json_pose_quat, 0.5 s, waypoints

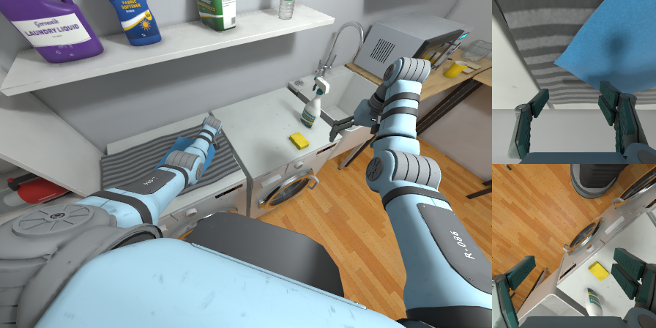R 553 -212 1126, 0 0 -100, 0 100 0, 120. L 587 382 923, 39 42 -82, -73 69 0, 85. Camera 87 22 1556, 53 16 -83, 30 -95 0
{"right": {"position": [0.553, -0.212, 1.126], "rotation": [0.000, 0.000, -1.000, 0.000], "gripper": 0.120}, "left": {"position": [0.587, 0.382, 0.923], "rotation": [0.274, -0.377, 0.877, 0.120], "gripper": 0.085}}

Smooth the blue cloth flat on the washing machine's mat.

{"left": {"position": [0.581, 0.380, 0.940]}}
